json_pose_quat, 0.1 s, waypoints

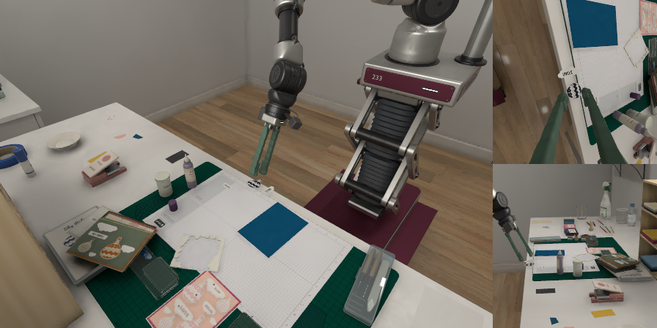R 649 -148 46, 43 0 -90, 90 0 43, 29. Camera 1156 285 557, -58 -55 -59, -68 73 -2
{"arm": {"position": [0.649, -0.148, 0.046], "rotation": [0.155, 0.689, 0.691, 0.154], "gripper": 0.029}}

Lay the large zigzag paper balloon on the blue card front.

{"arm": {"position": [0.628, -0.148, 0.035], "rotation": [0.215, 0.670, 0.676, 0.219]}}
